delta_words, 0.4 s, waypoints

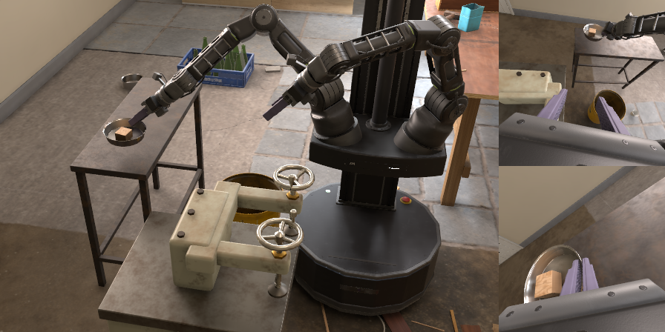R -416 1056 1825, -75 65 6, 34 31 89, 6. L 69 835 1510, -61 74 27, 41 0 91, 59. Camera 1746, 0 56 83, 100 0 0

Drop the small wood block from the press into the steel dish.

R left 47 down 27 away 38 cw 12 close 6 L right 0 tipaway 0
